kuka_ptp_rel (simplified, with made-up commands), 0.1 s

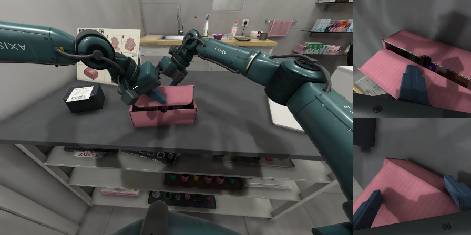R joints 98 17 -88 55 -58 71 6, 607 2 93, 7 63 -77, 51 -69 -51, 101. L joints 127 31 -115 107 -64 38 58, 473 -8 117, 30 -58 -76, 24 82 -52, 0. Torso joints 252. Camera 114 -11 331, 77 -10 -63, -12 -99 0

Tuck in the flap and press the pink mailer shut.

R: PTP_REL {A1 -0.10, A2 -0.19, A3 -0.01, A4 -0.25, A5 -0.02, A6 -0.04, A7 -0.11}
R: GRIP(99.7)
L: PTP_REL {A1 0.06, A2 -0.03, A3 -0.45, A4 0.23, A5 -1.18, A6 -0.97, A7 0.22}
